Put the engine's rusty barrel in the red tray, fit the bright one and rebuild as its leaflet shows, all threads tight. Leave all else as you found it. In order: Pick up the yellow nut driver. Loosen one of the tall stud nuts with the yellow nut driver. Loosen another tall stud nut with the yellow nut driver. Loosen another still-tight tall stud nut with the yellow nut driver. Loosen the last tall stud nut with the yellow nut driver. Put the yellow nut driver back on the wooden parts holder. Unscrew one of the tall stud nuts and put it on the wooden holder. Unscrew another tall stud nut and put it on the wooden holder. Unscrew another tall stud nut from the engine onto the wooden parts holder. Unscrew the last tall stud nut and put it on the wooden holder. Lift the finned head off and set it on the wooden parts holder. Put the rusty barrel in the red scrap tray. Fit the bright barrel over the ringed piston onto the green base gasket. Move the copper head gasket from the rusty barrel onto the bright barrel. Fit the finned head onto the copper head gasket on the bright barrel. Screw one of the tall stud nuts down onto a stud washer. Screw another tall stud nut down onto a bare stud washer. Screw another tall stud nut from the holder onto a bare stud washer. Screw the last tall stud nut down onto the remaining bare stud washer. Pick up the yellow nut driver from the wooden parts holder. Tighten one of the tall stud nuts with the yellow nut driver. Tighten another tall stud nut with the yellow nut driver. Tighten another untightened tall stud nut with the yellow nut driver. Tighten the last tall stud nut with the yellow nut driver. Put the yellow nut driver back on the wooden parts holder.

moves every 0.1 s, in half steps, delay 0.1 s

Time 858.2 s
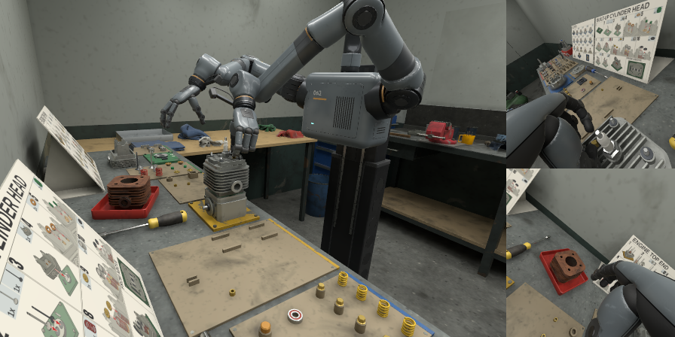C517 R436535496502600501417502444096t517479618i530613620m506614621r481614617e491481594 L486548435484598494468500595007t517470608i525437609m506456575r487459567e558456433

L500510500
L500508500
L502510500
L502508500
hold
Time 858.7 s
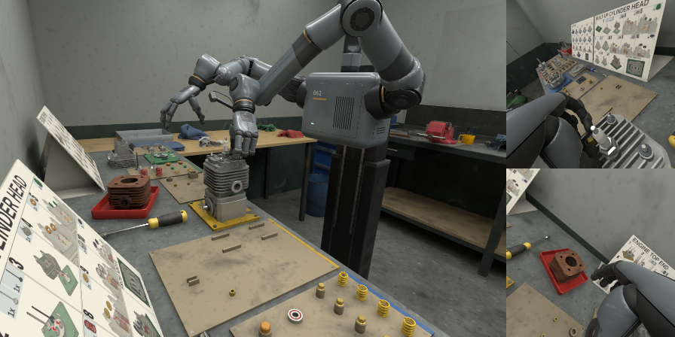C517 R436535496502600501417502444096t517479618i530613620m506614621r481614617e491481594 L486550436484598494469500595007t518470607i525437609m506456575r487459567e557456434

L500504498
hold
hold
hold
hold
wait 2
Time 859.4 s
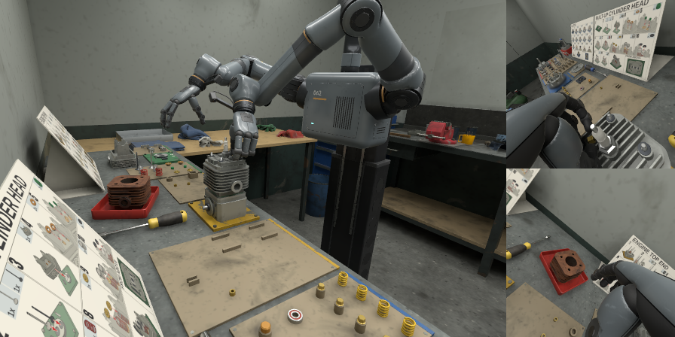C517 R436535496502600501417502444096t517479618i530613620m506614621r481614617e491481594 L486551435484598494468500595007t518470607i525437609m506456575r487459567e557456434

hold
Lt499501501
L500504496
L500502496
L500502496
Lt500501501
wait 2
Lt500496500i499505500
hold
Li499505500
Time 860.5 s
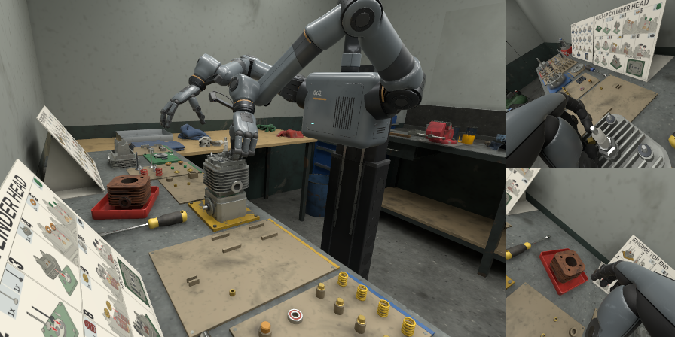C517 R436535496502600501417502444096t517479618i530613620m506614621r481614617e491481594 L486550435484598494468500595003t517468607i525440609m506456575r487459567e557456434

Lt500498501i499505500
Lt500498501i499505500
Lt500502500i500500499
Lt501500499i500501498m500500499r500500499
Lt501498499i500502498m500500497r500500497
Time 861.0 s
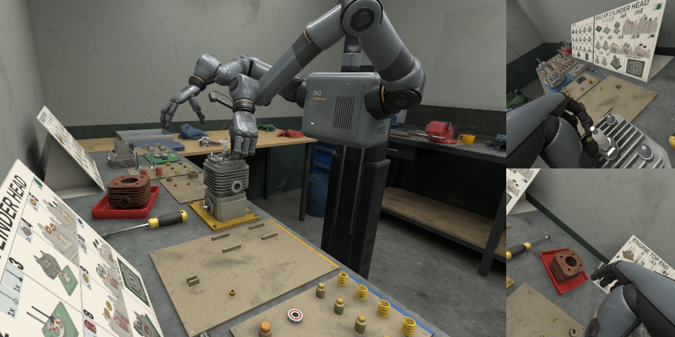C517 R436535496502600501417502444096t517479618i530613620m506614621r481614617e491481594 L486550435484598494468500595001t517467607i525444609m506456575r487459567e557456434

hold
Lt500497499i500503499m500500497r500500497
Lm500500497r500500497
Li500503499m500500497r500500497
Lm500500497r500500497
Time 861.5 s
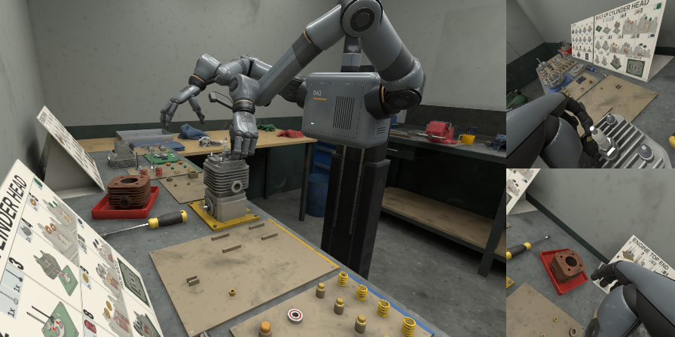C517 R436535496502600501417502444096t517479618i530613620m506614621r481614617e491481594 L486551435484598494468500595000t517467606i525445608m506456570r487459562e557456434

L500500500r500499498
L500498500
L500494498
L502488498
L504484498t501497499i500503499m500500499
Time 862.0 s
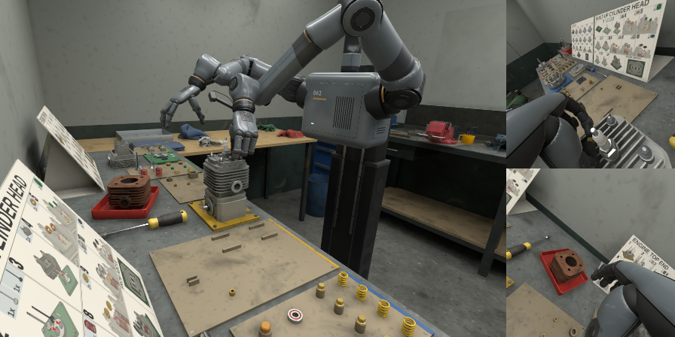C517 R436535496502600501417502444096t517479618i530613620m506614621r481614617e491481594 L486550435484599494468500595000t517466606i525445608m506456568r487458560e557456434

L506482498t501496499i500504499m500500498r500500499
L506482498t501495499r500499498
L504484498i500505498m500499498
L504490498t501496499i500503498m500499498r500499498
L502496500t500498500i500502499m500499500r500501500
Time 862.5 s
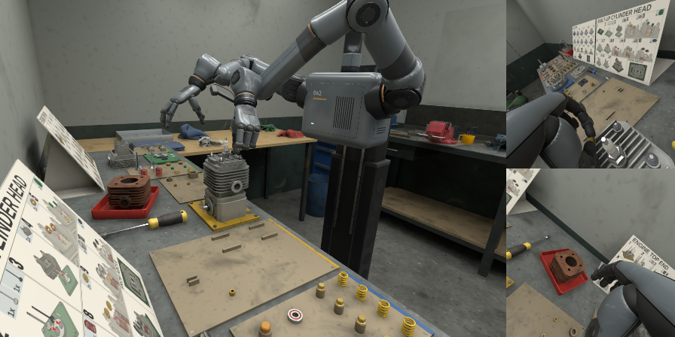C517 R436535496502600501417502444096t517479618i530613620m506614621r481614617e491481594 L487545434484598494468500595000t517466607i525446609m506455565r486457558e560453433

Lm500501502r500501501
Lm500501503r500501502
Lr500500502
L506494496
L515486489
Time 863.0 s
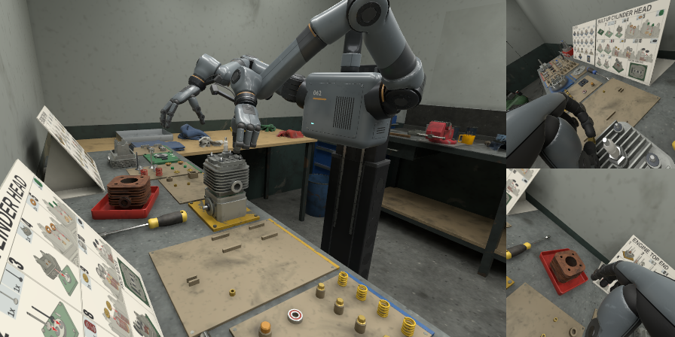C517 R436535496502600501417502444096t517479618i530613620m506614621r481614617e491481594 L487545434484599494468500595000t517466607i525445609m506456567r487458560e561453432

L523478482500502500500
L524474478
L520478470498506496500
L513488461493516491500e521488492
L502496454489526489500
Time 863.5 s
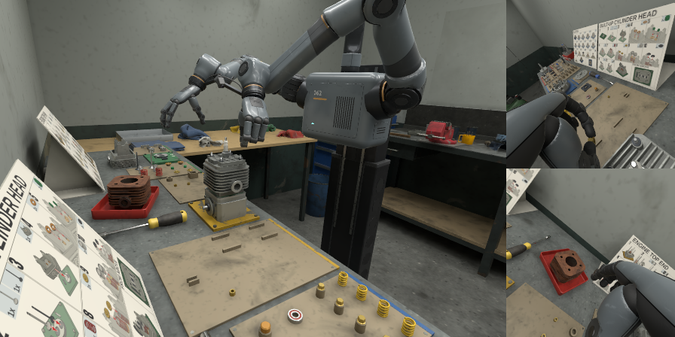C517 R436535496502600501417502444096t517479618i530613620m506614621r481614617e491481594 L493540426486599493475503597000t517466607i525445609m506456568r487458560e568449429

L494500452485530487500t501497499m500500501r500500501
L494504450485532485500i500503498
L494506448485534485500t501496498i500504498m500500499r500500499
L494506450485534485500m500500498r500500498
L494504450485534485500t501495498i500505498m500500497r500499497
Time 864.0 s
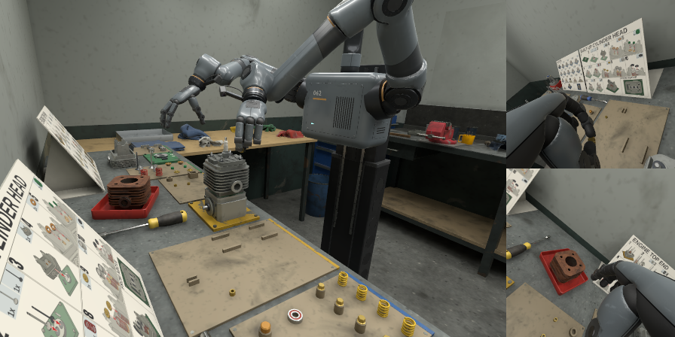C517 R436535496502600501417502444096t517479618i530613620m506614621r481614617e491481594 L491540412496598482506518598000t517465607i525445609m506456567r487458560e570450425

L494504450485534487500i500505497m500500497
L494506450485532487500m500499498r500499498e514510475
L494506450485532487500m500499498e518524456
L494508450485534485500e523534444
L494512450485534485500e525540442
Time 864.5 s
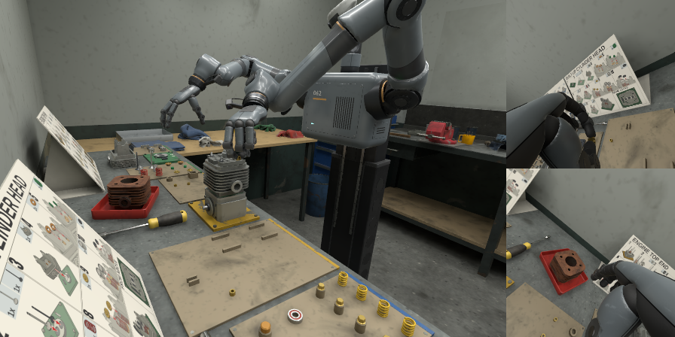C517 R436535496502600501417502444096t517479618i530613620m506614621r481614617e491481594 L489542399502595468540528587000t517465607i525446609m506455564r486457557e574455416

L494518450485532487500e524544446
L492526454487532487500e520546452
L491532459487532487500e517546458
L489538463487530489500e513548463
L489544465487530489500e511552465
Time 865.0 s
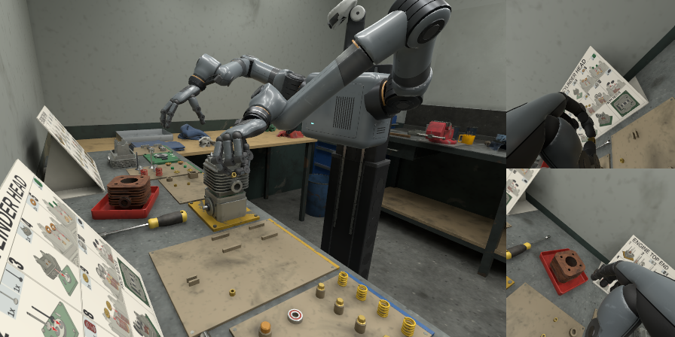C517 R436535496502600501417502444096t517479618i530613620m506614621r481614617e491481594 L487549386503589455567531567000t517465607i525446609m506455563r486457557e579467404

L487550465487530487500e507552469
L487554465487530487500e504554474
L487556467487530489500e504556476
L487558467487530489500e506556477
L487558467487530489500e501550484
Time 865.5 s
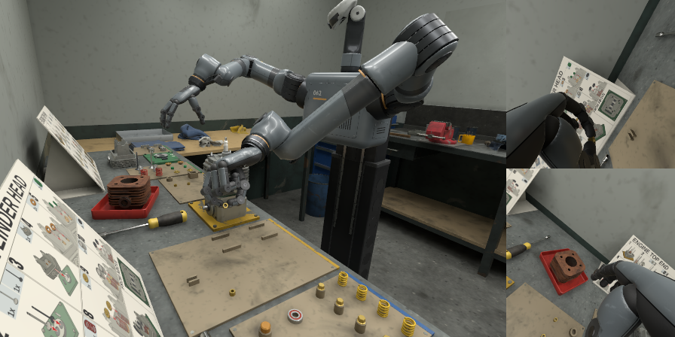C517 R436535496502600501417502444096t517479618i530613620m506614621r481614617e491481594 L483562378501583445585529544000t517465607i525446609m506455563r486457557e580478398

L487558467489530487500e507552483
L485558467489530487500e505554486
L487556465487530489500e497546492
L488554471489528491500
L490550479493522493500
